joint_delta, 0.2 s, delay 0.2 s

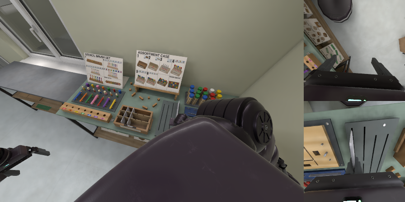R joints -51 15 15 118 -13 -59 71, 225 -387 891, 16 -25 -96, 83 56 -1, 2. L joints 95 54 -113 86 -71 4 122, 510 342 1067, 0 0 -100, 0 100 0, 110. Torso joints 931. Base. Head -41 54. Camera 109 -48 1632, 44 -38 -81, -65 -76 0

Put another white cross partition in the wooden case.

R516454530615416380531498 L500498500498500501500500 B500500500
